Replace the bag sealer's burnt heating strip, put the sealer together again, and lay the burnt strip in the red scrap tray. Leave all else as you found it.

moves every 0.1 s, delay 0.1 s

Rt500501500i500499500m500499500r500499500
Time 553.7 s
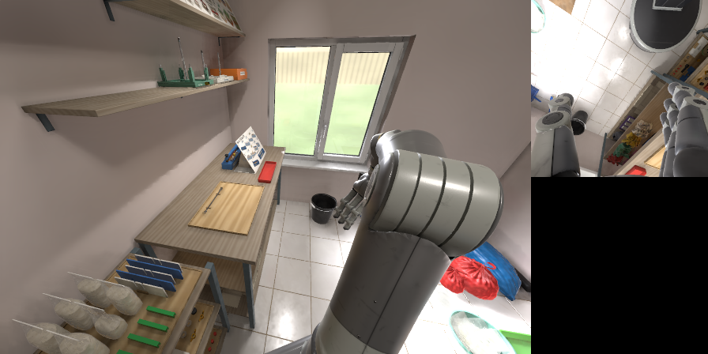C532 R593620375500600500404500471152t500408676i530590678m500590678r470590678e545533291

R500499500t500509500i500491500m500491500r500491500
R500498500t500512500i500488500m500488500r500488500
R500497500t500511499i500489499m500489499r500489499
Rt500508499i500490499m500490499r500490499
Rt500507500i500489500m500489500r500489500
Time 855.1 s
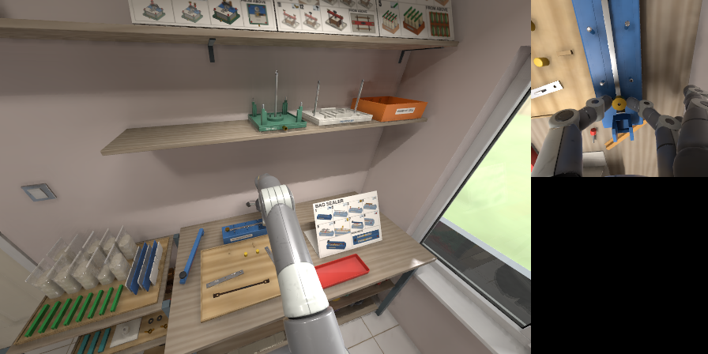C532 R497699444500600500479500598023t500475675i530610668m500521677r470610668e508589355

R500499500500449500500
R501500500500458500500
R500500500500478500500
hold
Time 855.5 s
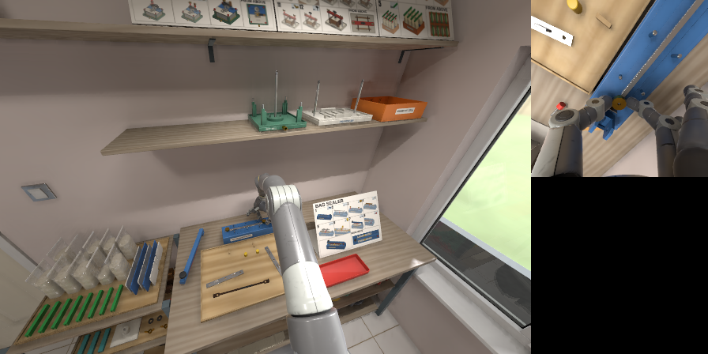C532 R497699444500600500421500561022t500476675i530610668m500521677r470610668e513589356

R500500500500500500500t500501499
R500500500
Rt500504499i500513490m500494498r500513490
Rt500510497i500507495m500484494r500507495
R500500500500509500500t500517494i500498501m500474489r500498501
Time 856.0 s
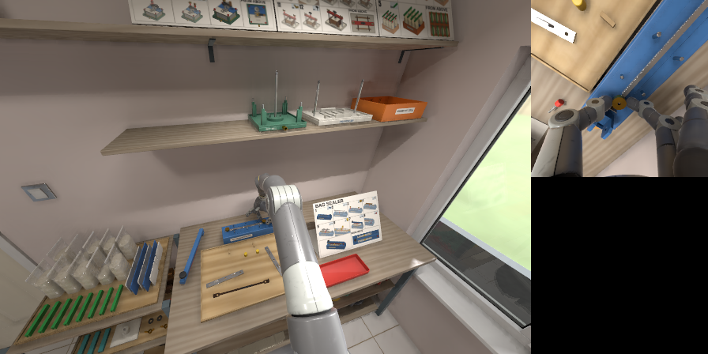C532 R497699444500600500421500561020t500476675i530616664m500520677r470616664e513589356

R500500500500530500500t500517494i500492506r500492506
R500500499500546500500i500492506r500492506
R500500499500551500500t500515495i500492505m500478491r500492505
R500500500500552500500t500513495i500493505m500479492r500492505
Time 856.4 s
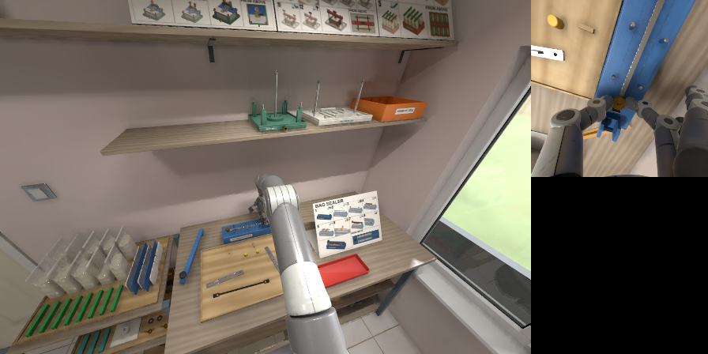C532 R497699444500600500452500588017t500478675i530611668m500519676r470611668e511589355

R500500500500553500500i500494504m500480492r500493504
R499500500500546500500t500508497i500497501m500487495r500497502
R499500500500525500500t500502499i500501499m500497499r500502499
R500500499500499500500t500499500i500504497m500501500r500504497
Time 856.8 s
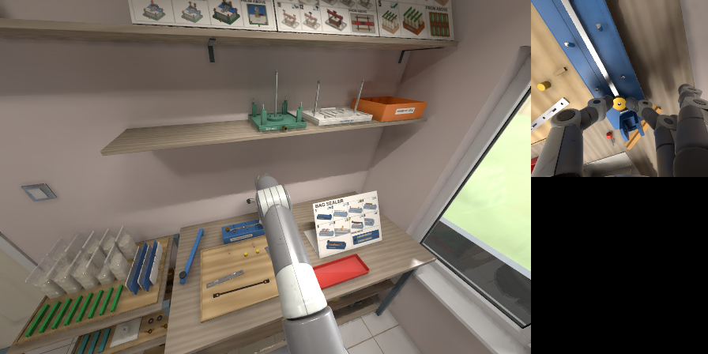C532 R497699445500600500532500595018t500478675i530603673m500519677r470603673e505590354

R500500499500473500500t500498500m500501500
R500500500500455500500
R500500500500448500500
R501499500500448500500r500501500
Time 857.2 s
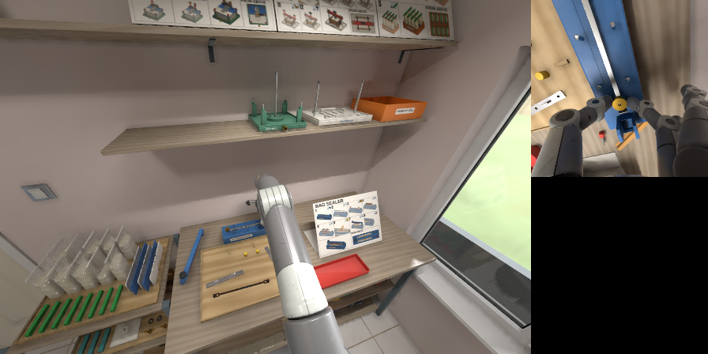C532 R497699444500600500495500600023t500476675i530607670m500522677r470607670e508589355

R501499500500449500500t500501500
R500500500500453500500t500502501i500518487m500498501r500517487
R500500500500472500500t500498501m500502501
Rt500505498i500511492m500492497r500511492
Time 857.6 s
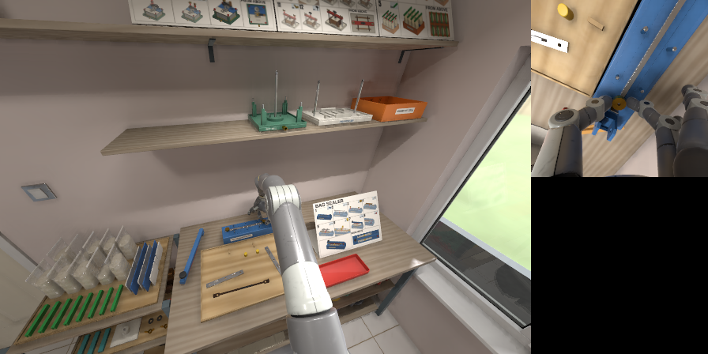C532 R497699444499600500426499567023t500475675i530611668m500521677r470611668e513589356

Rt500512495i500497502m500480492r500496503
R500500500500505500500t500518493i500493506m500473488
R500500500500523500500i500492506m500475489r500492506
R500499500500542500500t500517494i500492506m500475489r500492506
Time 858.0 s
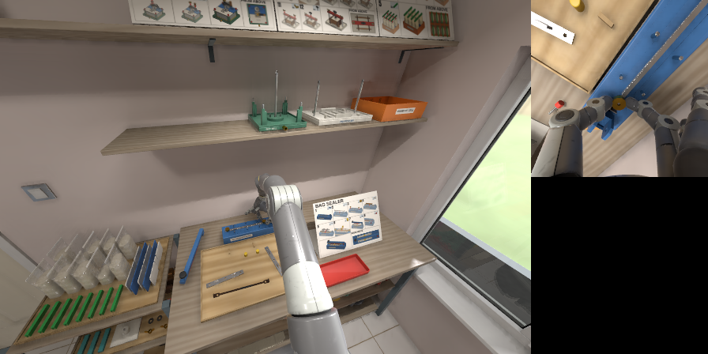C532 R497699444499600500423499564019t500477675i530619662m500519677r470617663e514589356

R500499500500550500500i500492506r500492505
R502500500500552500500i500492505r500492505
R503500500500553500500i500493504r500492505
R501500500499550500500t500513495i500498501m500480492
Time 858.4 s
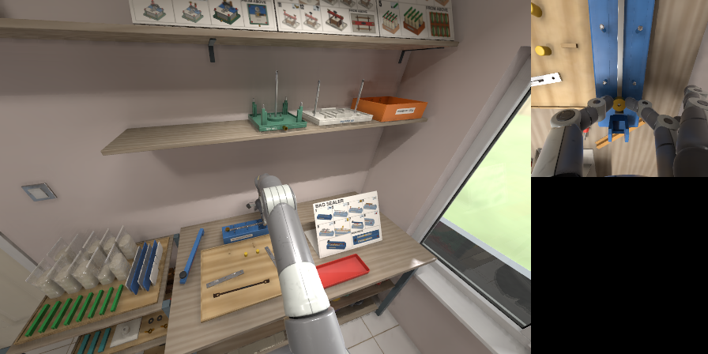C532 R497699444499600501484499599017t500478675i530609669m500518676r470608669e509589355

R500500500499532500500t500505498i500503498m500492497r500500499
R500500499500511500500t500499500i500504498m500499500r500504497
Rt500498500i500503498m500501500r500505497
R502500499500499500500i500502499
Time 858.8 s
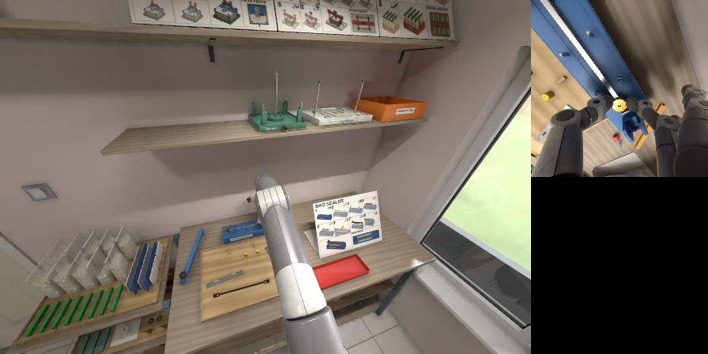C532 R497699445499600500533500594019t500477675i530609669m500520677r470605671e505590354

hold
hold
hold
R500500500500477500500m500498499
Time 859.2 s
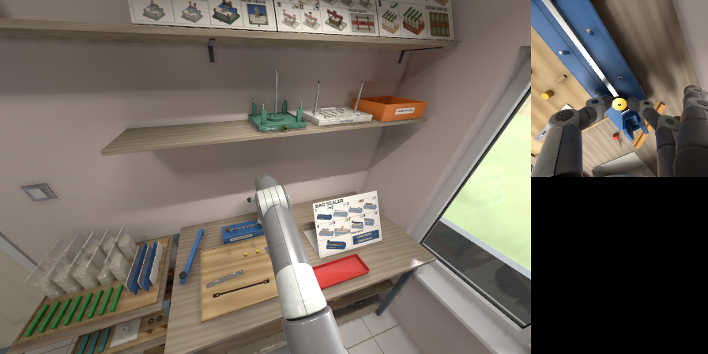C532 R497699445499600500532500595023t500476675i530611668m500522677r470609669e505590354

R500500500500455500500
R501500500500448500500
R500499499500450500500t500501501i500514489m500502501r500516488
R500499500500469500500t500503501
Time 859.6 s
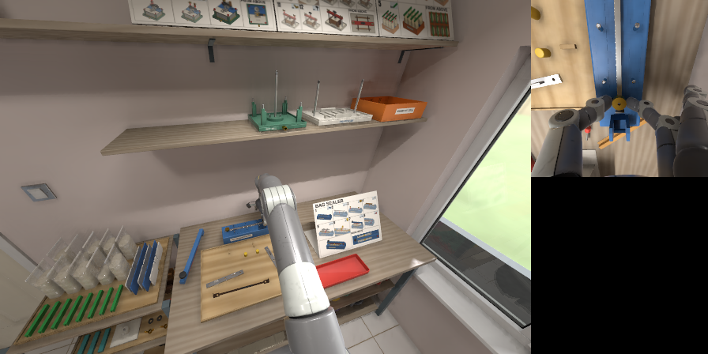C532 R497699445500600500468500595022t500476675i530611668m500521677r470609669e509589355

R500500500t500504499i500509492m500493498r500511492
Rt500511496i500499501m500481493r500497503
R499500500500504500500t500517493i500492506m500473488r500492506
R500500500500522500500m500475489r500492507
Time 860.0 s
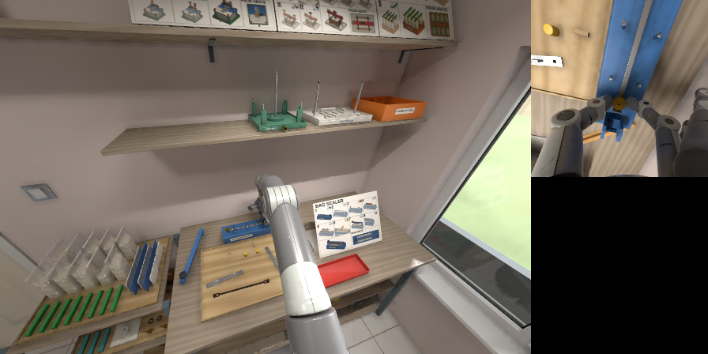C532 R497699444500600500453500588020t500477675i530621660m500520677r470621661e511589355

R500500500500542500500t500518493i500492506m500474489r500492506
R500500500500551500500i500492505r500492505
R501499500500551500500t500513495i500494504m500479492r500494504
R500499499500533500500t500505498i500501500m500492497r500502499
